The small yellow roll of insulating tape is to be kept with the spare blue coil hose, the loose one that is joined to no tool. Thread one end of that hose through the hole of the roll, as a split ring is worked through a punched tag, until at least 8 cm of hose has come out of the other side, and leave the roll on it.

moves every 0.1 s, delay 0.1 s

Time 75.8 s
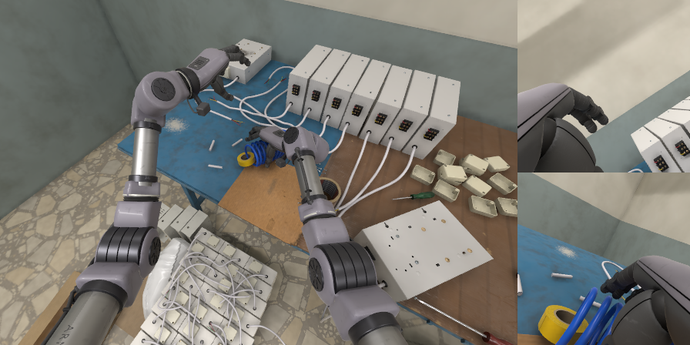C555 R498645383460590518446461574096t515488623i526602626m505606626r484606622l460602603e535607278 L484586392546571554460571442081t515501624i525406626m505406625r489460566l473462559e437612288 E506554

R506467491
R510462489500500501500
R515460492499499505500
R519458499498499508500
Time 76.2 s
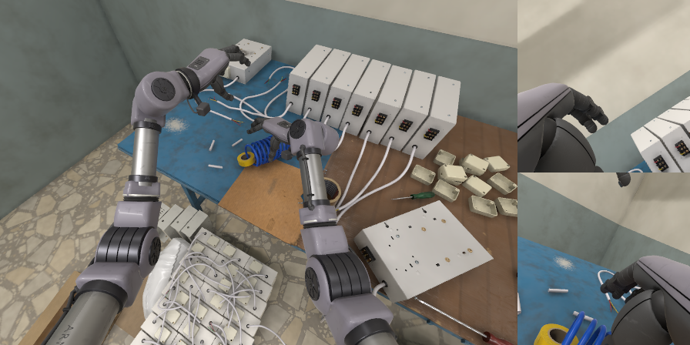C555 R502631380457589518447459574096t515488623i526602626m505606626r484606622l460602603e535612276 L484586392546571554460571442081t515501624i525406626m505406625r489460566l473462559e437612288 E506554

R521458506497498511500
R519462509497498512500
R515470508498498511500
R510479504499499508500
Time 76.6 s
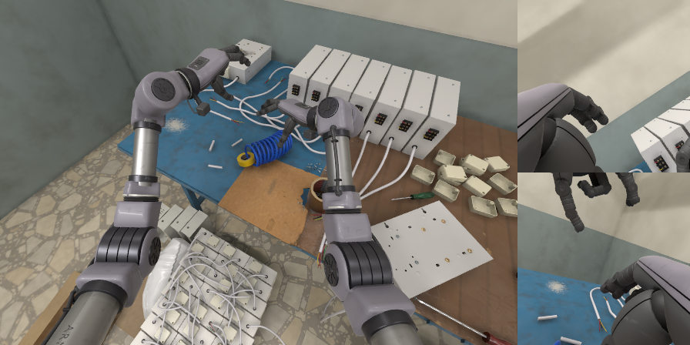C555 R509615383444582514452454575096t515488623i526602626m505606626r484606622l460602603e544605280 L484586392546570554460571442081t515501624i525406626m505406625r489460566l473462559e437612288 E506554

R505490501
hold
hold
hold
Lt510493501i501494498m500498501
